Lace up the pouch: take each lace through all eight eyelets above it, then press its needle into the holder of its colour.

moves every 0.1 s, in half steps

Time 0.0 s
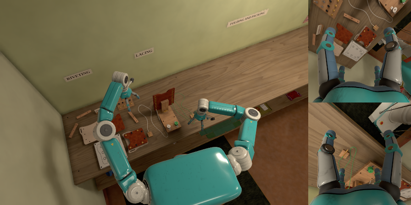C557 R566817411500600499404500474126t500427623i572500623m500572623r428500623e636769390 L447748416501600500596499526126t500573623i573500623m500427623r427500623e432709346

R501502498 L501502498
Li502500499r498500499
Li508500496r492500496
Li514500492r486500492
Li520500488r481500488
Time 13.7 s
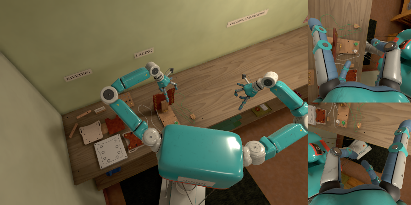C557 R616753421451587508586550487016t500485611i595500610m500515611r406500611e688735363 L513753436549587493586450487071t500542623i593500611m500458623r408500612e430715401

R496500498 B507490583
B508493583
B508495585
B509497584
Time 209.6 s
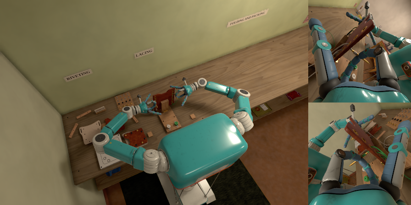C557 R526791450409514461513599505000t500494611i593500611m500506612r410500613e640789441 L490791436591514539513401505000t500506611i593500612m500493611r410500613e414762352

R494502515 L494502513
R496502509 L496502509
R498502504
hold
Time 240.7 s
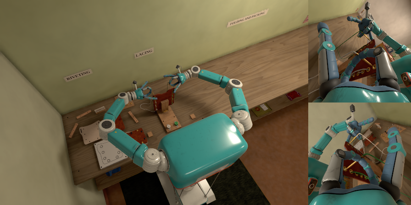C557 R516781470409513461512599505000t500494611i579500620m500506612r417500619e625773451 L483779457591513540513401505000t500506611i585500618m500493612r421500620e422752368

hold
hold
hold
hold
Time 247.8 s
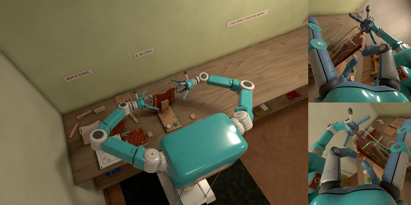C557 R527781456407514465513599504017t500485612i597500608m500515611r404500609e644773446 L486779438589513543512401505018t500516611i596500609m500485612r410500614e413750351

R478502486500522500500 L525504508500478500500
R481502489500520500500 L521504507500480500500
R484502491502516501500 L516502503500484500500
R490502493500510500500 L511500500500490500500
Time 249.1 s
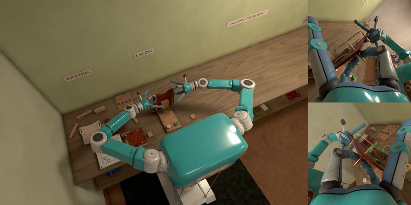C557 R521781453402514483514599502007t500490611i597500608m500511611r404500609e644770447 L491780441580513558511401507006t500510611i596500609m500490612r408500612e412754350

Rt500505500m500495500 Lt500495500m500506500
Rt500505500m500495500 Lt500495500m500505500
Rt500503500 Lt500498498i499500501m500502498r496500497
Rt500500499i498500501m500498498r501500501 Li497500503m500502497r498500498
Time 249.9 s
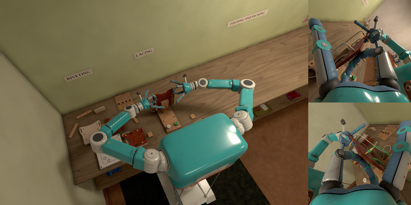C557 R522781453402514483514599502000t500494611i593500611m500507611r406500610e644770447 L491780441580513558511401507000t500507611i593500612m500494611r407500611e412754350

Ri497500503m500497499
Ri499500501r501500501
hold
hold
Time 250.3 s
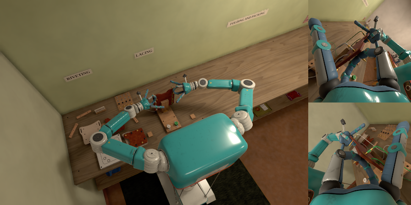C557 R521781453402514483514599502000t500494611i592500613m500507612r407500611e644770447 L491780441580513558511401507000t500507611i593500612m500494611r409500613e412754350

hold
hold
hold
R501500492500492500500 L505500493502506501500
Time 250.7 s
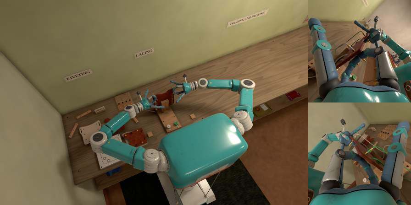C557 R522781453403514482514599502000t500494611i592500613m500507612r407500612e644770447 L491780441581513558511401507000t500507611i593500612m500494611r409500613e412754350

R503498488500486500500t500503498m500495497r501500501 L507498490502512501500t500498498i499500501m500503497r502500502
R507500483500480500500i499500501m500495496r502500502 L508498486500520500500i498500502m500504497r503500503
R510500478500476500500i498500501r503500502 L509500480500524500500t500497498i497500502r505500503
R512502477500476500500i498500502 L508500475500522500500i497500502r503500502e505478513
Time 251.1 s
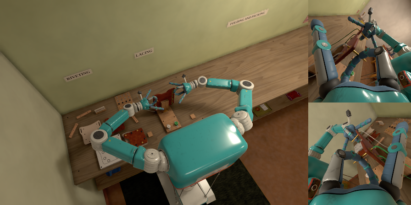C557 R523780449407514467513599504000t500494611i590500614m500506612r410500614e643772446 L493779437588513545512401505000t500507611i590500614m500494611r413500616e413752352

R513502475500482500500r502500502 L509502474500518500500i498500502
R515500476500490500500i497500502r504500503 L507500475500510500500i496500503r503500502
R516500479 L502500475
R513502484r502500501 L501500478i498500501
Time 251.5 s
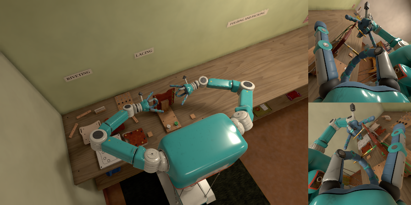C557 R526780444409514461513599504000t500494611i587500616m500506612r413500616e644773446 L494779432591513539512401504000t500507611i587500616m500494611r416500617e413749351

R510502491i498500501 L499502487
Ri497500502r501500500 Li499500500
Rr503500501 L501502498i497500501
hold
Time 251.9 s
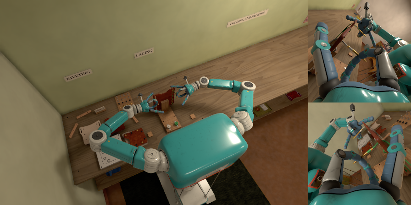C557 R527781444409514461513599504000t500494611i584500617m500506612r416500617e646773445 L494779431591513539512401504000t500507611i584500617m500494611r416500618e412749350

hold
hold
hold
hold
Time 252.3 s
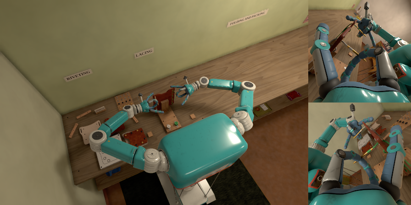C557 R527781444409514461513599504000t500494611i584500618m500506612r417500617e646773445 L494779431591513539512401504000t500507611i583500617m500494611r416500618e412749350

hold
hold
hold
hold
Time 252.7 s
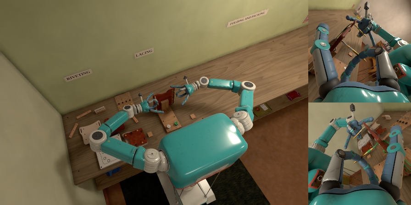C557 R527781444409514461513599504000t500494611i584500618m500506612r417500617e646773445 L494779431591513539512401504000t500507611i583500617m500494611r416500618e412749350

hold
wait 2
R515498500t500504497m500494496r501500501 L489498491499500502500i499500501m500505496r501500500
R529494504501500498500t500505496i498500501m500493495r502500502e524476495 L477494483498500504500t500496498i498500502m500506496r502500501
R542486509502500494500i497500501r503500502e534464493 L465484476498500506500i497500502r504500502
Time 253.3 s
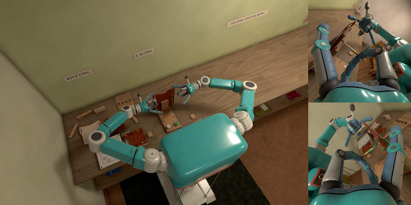C557 R530780444409514461514599505000t500494611i584500618m500506612r417500618e648771444 L491779429591514539514401505000t500507611i583500618m500494611r418500618e412747348

R548474514502500490500i497500502r505500503 L456474475495500507500i495500503r505500503
R547460518495502482500i496500502r505500503 L455458478483498508500t500496497i495500503m500507495r505500503
R540444519489506476500i495500502r505500502 L459444484473496508500
R537432520481508474500i497500501 L460432487467492505500
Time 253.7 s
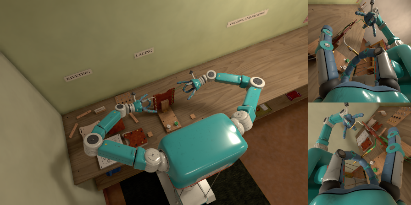C557 R539773448410523462524597502000t500494611i580500620m500506612r422500621e655758443 L483772425589522539518403514000t500506611i578500621m500494611r422500621e411735340

R537424520474508475500i497500501 L459424489465490500500e512428468
R537418525470510478500 L456416492464490493500
R537414529468512484500 L452414495466488488500
R537410529466512488500 L452412495467488486500
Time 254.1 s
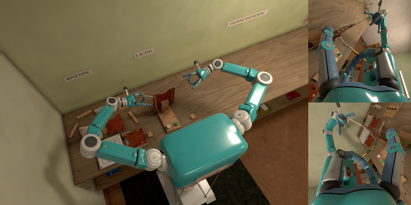C557 R548754455412531463541589478000t500494611i576500621m500506612r425500621e658744441 L472752423587530538513410543000t500506611i577500622m500494611r423500622e413723333

R537404531464512487500 L451406496465488485500
R537400529467512486500 L451400496467488486500e514462487
R539396526471510487500 L455396494471490487500
R539392515475508493500e498456490 L464390482478492486500
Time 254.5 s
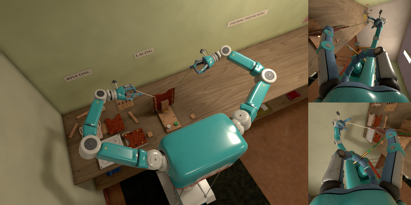C557 R556731461412531463546575454000t500494611i576500621m500506612r425500621e658734439 L462730422587530538499423564000t500506611i577500622m500494611r423500622e416715329

R541390500478506501500e505460485 L471390470486494483500
R546394479478504515500 L483394453493496475500
R551400459476502525500 L494400439500498465500
R552406446476502531500 L503404427505500459500
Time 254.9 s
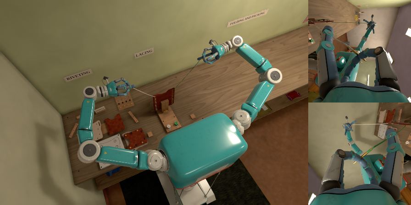C557 R566707458409516461538570439000t500494611i576500621m500506612r425500621e663728433 L457706412591516539483429568000t500506611i577500622m500494611r423500622e416714321

R551408442476502535500 L506408422508500457500
R550406441477500538500 L505408424511500459500
R550404445480498537500 L504404430513500460500
R546402454483498534500 L500400439514502462500
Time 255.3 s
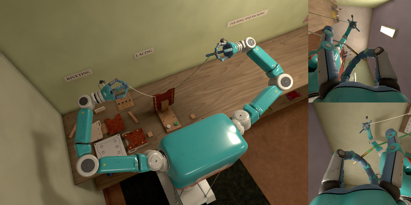C557 R577685446409485462520566427000t500494611i576500621m500506612r425500621e673727422 L458684396591485539462432563000t500506611i577500622m500494611r423500622e416718308

R545396463486500533500 L496396444512502466500
R542394468488500534500e510484476 L494394449512500468500
R539392469488500532500 L493392451514500469500
R539390469487500529500 L493390451513500471500
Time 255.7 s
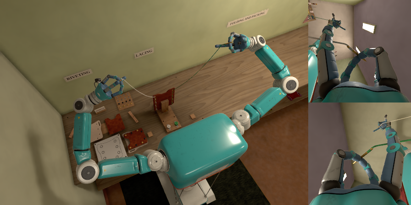C557 R585664440415462464506562421000t500494611i576500621m500506612r425500621e675724417 L457663386585462536448437558000t500506611i577500622m500494611r423500622e417718303

R538390473487500529500 L493390456513500471500
R537390475487500529500 L492390457513500471500e508480501
R536392476487500529500 L493392462512500472500
R533400479491500526500 L494400465510500476500
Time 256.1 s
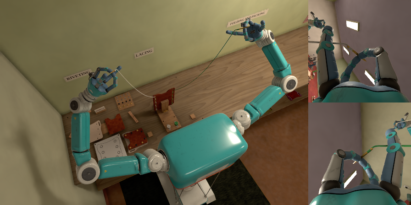C557 R595636433427439470492552415000t500494611i576500621m500506612r425500621e673722419 L455634374573439530434446552000t500506611i577500622m500494611r423500622e418714303

R527414483492500523500 L492414473508500477500
R516440489494500515500 L495440482505500483500
R509464495496500509500 L498466490504500491500
R496490500500500500500 L506490502502500501500
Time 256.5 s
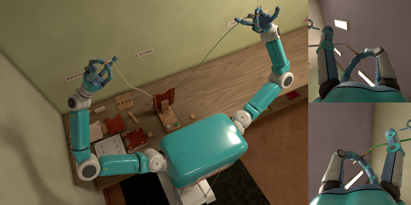C557 R599621431434430473486547413000t500494611i576500621m500506612r425500621e668719424 L454620370565429527428452550000t500506611i577500622m500494611r423500622e419711306

R477512508503500493500 L513512521497498507500
R451534518506500485500 L520534546493498517500
R431550524510500478500 L529550565490500524500
R417562531511500470500 L537562581488500528500e508476536
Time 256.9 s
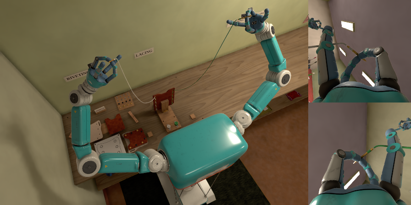C557 R589627434427438469491552415000t500494611i576500621m500506612r425500621e664718427 L458626379573439531433446552000t500506611i577500622m500494611r423500622e419709311

R411572534512500466500e470486520 L541572587486500531500
R412580532514500467500e469488521 L540578583488500534500
R415584531514500469500e468492523 L537584581486500531500
R418590532513500471500 L533592580487500529500
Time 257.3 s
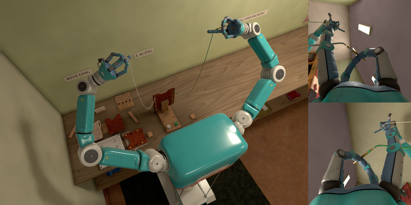C557 R569644442415461464505561421000t500494611i576500621m500506612r425500621e658716432 L467643398585461536447438557000t500506611i577500622m500494611r423500622e421705319

R427594532512502472500 L528596575487500529500
R436602531512502472500 L523602567490500528500
R444606528513500475500 L519606556491500526500
R451612527516500479500 L513612551497498527500
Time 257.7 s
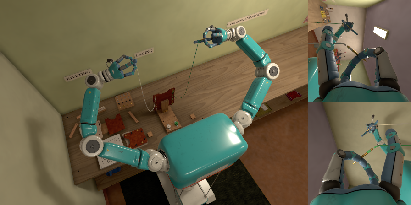C557 R556663448410480462516565426000t500494611i576500621m500506612r425500621e652718437 L472662413590480538459433562000t500506611i577500622m500494611r423500622e421705328

R459614528522502484500 L508616547503498528500e499508523
R466616529530502487500e492520514 L505618544511498529500e497510523
R469618526534502491500e492522514 L505616539520498530500e493516525
R471620522537500494500 L503620534523500532500e492522525
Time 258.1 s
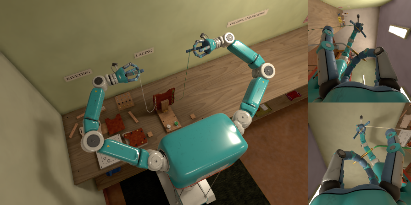C557 R546692455408499461524578442000t500494611i576500621m500506612r425500621e651724440 L473691425592499539475421556000t500506611i577500622m500494611r423500622e420708333

R473622521538498497500 L502622531526500531500e492524525
R477622518539498500500 L503622528527502527500
R480622515539498501500 L506622522528504525500
R482624507535496504500 L508624517529504523500
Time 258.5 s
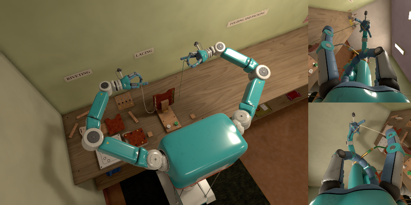C557 R541719460408511461525591467000t500494611i576500621m500506612r425500621e649733444 L474718431592510539494408539000t500506611i577500622m500494611r423500622e417715339

R485624500532496507500 L510626511527504518500e488540519
R488622497529496508500 L510624507527504514500e488544519
R491622496528496510500 L512620503528504512500e486552518
R490618493526496509500 L511616500526504511500e488554519
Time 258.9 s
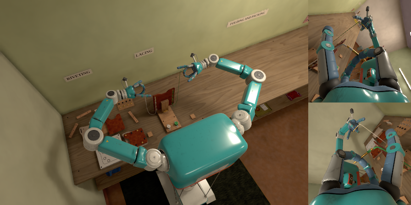C557 R538746460409514461519598489000t500494611i576500621m500506612r425500621e650747446 L476745434591513539506402519000t500506611i577500622m500494611r423500622e414726343

R490614493523496508500 L511614500522502510500e490554518
R490610493518498508500 L513610501518502508500e493556521
R488604493515498506500 L516604503514502508500e497554523
R481592489 L521592507e501552527
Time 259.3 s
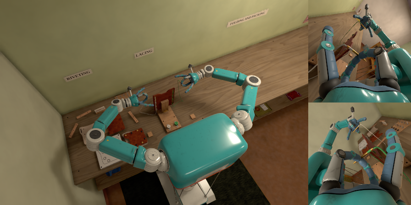C557 R535767459409513462514599502000t500494611i576500621m500506612r425500621e648761446 L478766435591513539511401506000t500506611i577500622m500494611r423500622e412739348

R475580487 L526578509504500502500e505546528
R474556489 L527556507
R481534489 L522534505
R491516492 L513516501
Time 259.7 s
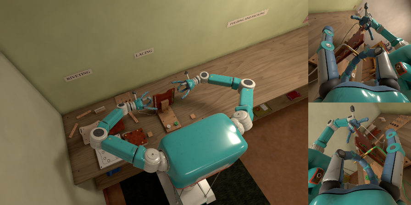C557 R530782456409514461513599504000t500494611i576500621m500506612r425500621e644769447 L483781437591513539513401504000t500506611i577500622m500494611r423500622e414747353

hold
R501502498502500501500
hold
hold
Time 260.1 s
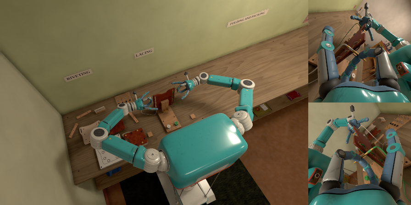C557 R529784456409514461513599505000t500494611i576500621m500506612r425500621e644770447 L484782437591513539513401504000t500506611i577500622m500494611r423500622e414747353

hold
hold
hold
hold
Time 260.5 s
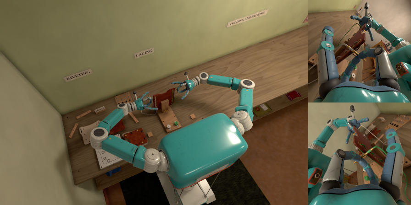C557 R529784456409514461513599505000t500494611i576500621m500506612r425500621e644770447 L484782437591513539513401504000t500506611i577500622m500494611r423500622e414747353

hold
hold
hold
hold
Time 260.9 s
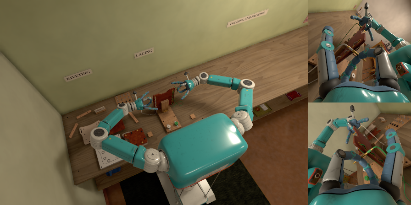C557 R529784456409514461513599505000t500494611i576500621m500506612r425500621e644770447 L484782437591513539513401504000t500506611i577500622m500494611r423500622e414747353

hold
hold
hold
hold
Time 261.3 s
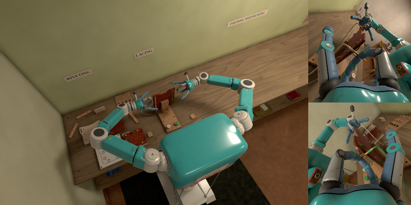C557 R529784456409514461513599505000t500494611i576500621m500506612r425500621e644770447 L484782437591513539513401504000t500506611i577500622m500494611r423500622e414747353

hold
hold
hold
R492500494 L510502502
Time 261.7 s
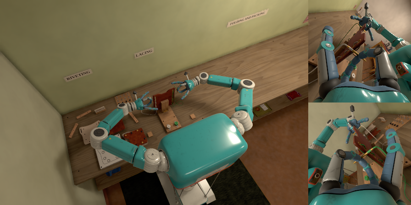C557 R529784456409514461513599505000t500494611i576500621m500506612r425500621e644770447 L484782437591513539513401504000t500506611i577500622m500494611r423500622e414747353

R482500490 L519502506
R479502489 L523502508
R476502490 L524500510
R475502487e481492509 L526500509498500499500
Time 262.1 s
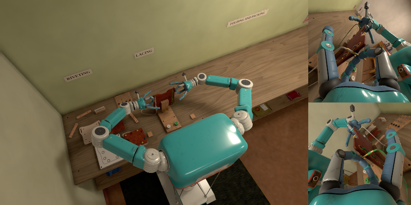C557 R526784454409514461513599505000t500494611i576500621m500506612r425500621e641770448 L488782439591513539513401504000t500506611i577500622m500494611r423500622e415748356

R473502486 L526500509
R474500489t500504498m500491494 L526502511
R478500490 L522502510t500496497m500506496
R483500493t500503498i501500500m500494496r498500500 L517502505t500498498i502500499m500504497r498500499
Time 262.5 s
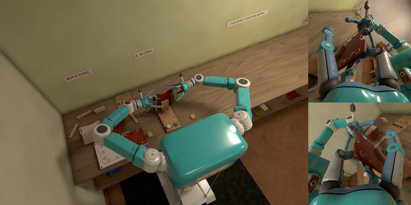C557 R520783452409514461513599505000t500494611i576500621m500507612r425500621e637770449 L493782441591513539512401505000t500507611i577500622m500493611r423500622e417749359

R490502493t500503498i504500498m500495497r495500498 L512500503i505500497r495500497
R495502496i507500497r493500497 L506500501i507500496r493500496
Ri507500496r494500496 Li506500496m500504498r494500496
Ri506500497r495500497
